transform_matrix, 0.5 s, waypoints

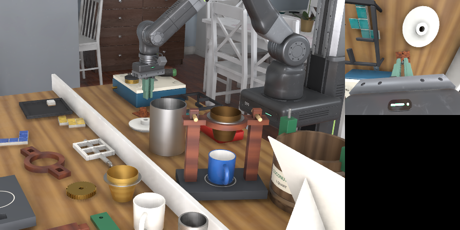R 554 -163 864, 0 0 -100, 99 17 0, 8. Base. Camera 1314 1323 1403, -47 -81 -34, -87 49 4
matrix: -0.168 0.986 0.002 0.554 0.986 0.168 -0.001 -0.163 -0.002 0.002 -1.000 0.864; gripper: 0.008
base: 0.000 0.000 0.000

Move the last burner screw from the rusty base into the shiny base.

matrix: -0.088 0.996 -0.005 0.509 0.996 0.088 0.002 -0.240 0.003 -0.004 -1.000 0.922; gripper: 0.000
